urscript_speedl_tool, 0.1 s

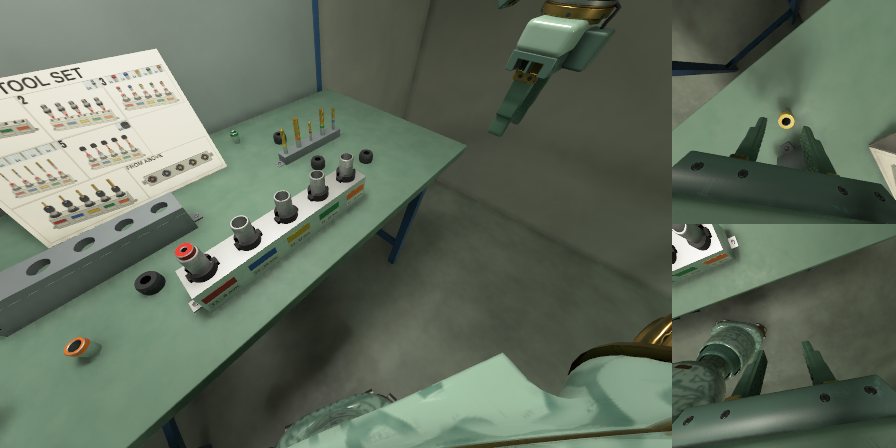R 267 170 344, 0 100 0, 77 0 64, 49. L -669 353 86, 0 100 0, 6 0 100, 47. Base. Camera 421, 0 78 63, 100 0 0

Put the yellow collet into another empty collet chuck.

speedl(in_tool([0.000, 0.000, 0.000, 0.00, 0.00, 0.00]), a=5) # right
rq_move(141) # right
speedl(in_tool([0.003, -0.005, 0.010, 0.00, 0.00, 0.00]), a=5) # left
rq_move(146) # left
set_base([0.000, 0.000, 0.00])
